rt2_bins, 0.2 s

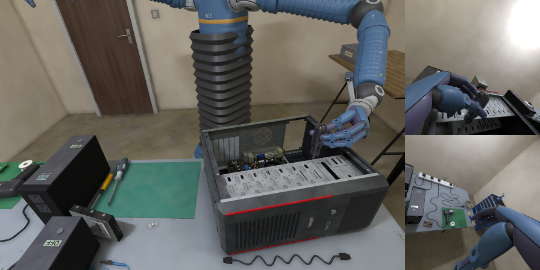R 871 12 627, 0 0 -100, 100 0 0, 116, tips 15 -27 139, 23 111 142, 6 111 142, -11 112 137. L 513 908 242, 83 -49 -28, -52 -85 -6, 28, tips 14 -19 145, 24 -62 142, 6 -62 141, -10 -36 58. Camera 1057 1096 598, -50 -67 -55, -76 64 -9

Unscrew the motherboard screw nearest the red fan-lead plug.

0 128 129 128 128 128 128 0 128 128 128 128 128 128 128 128 128 128 128 128 127 128 127 128 128 116 225 129 128 128 128 128 128 128 127 128 128 128 128
